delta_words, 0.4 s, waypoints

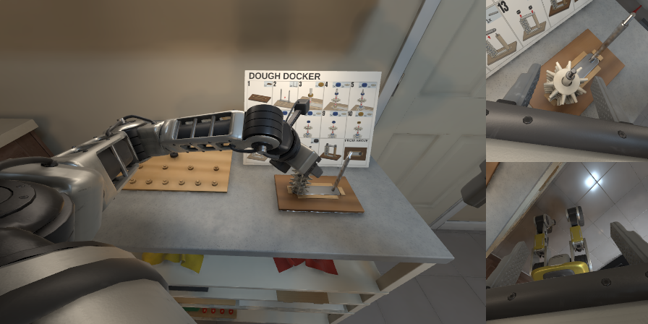R 259 124 74, 0 100 0, 82 0 -57, 110. L 155 296 347, 58 71 40, 56 0 -83, 69. Base. Head 35 40. Camera 412, 0 64 77, 100 0 0

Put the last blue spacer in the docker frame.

L left 6 up 9 near 4 tipaway 0 close 1 B500500500
